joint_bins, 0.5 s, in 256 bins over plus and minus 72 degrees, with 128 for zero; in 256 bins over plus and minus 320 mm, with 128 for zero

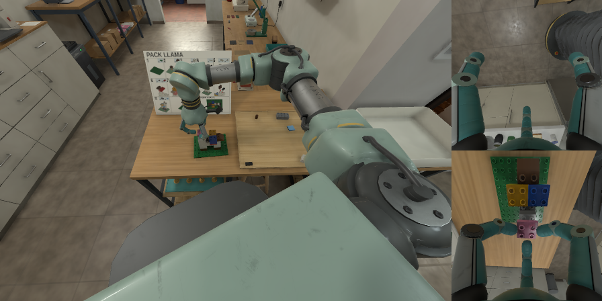R joints 87 29 -94 98 -125 102 88, 503 -115 955, 0 -1 -100, -64 77 0, 29, tips 0 -25 132, 20 14 132, -14 9 129. L joints 17 110 1 121 -103 117 -100, 291 450 1166, 0 0 -100, 0 -100 0, 142, tips 0 82 147, 71 -41 147, -71 -41 147. Torso joints 413. Base. Head -27 56. Camera 89 -29 1436, 50 -25 -83, -45 -89 0

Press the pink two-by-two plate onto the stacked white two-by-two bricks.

127 128 128 128 128 128 128 25 128 128 128 128 128 128 128 128 128 128 128 128 128 128 128 128 255 128 128 128 128 128 128 128 128 128 128 128 128 128 128 128
